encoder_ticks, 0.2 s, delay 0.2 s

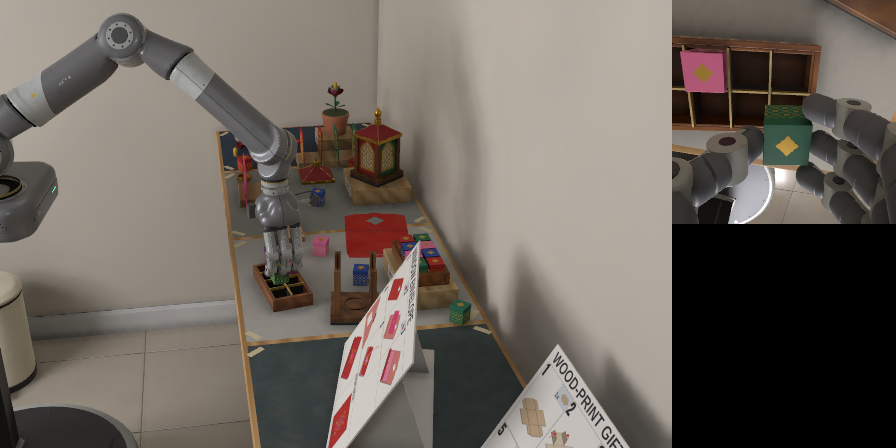R joints -19 53 -35 84 15 61 32, 697 -52 109, 2 -5 -100, 32 -95 6, 32, tips 0 -27 176, 30 22 177, 0 29 178, -30 22 177. Torso joints 793. Base. Camera 775 -1816 1087, 3 89 -45, 100 -3 0
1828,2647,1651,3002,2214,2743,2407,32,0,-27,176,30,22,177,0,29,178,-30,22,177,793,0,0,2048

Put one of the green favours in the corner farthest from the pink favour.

1839,2657,1655,2995,2219,2737,2402,17,0,-22,174,30,23,177,0,21,176,-30,22,177,793,0,0,2048
